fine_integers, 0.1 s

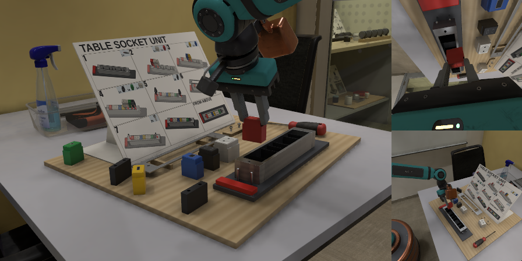R 674 74 141, 27 -38 -88, 82 58 1, 34. Camera 61 414 335, 90 -32 -30, -35 -94 -3
67389,7383,14070,12409,23884,-2983,3382

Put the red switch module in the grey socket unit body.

65056,8443,12265,13435,23350,-3366,94
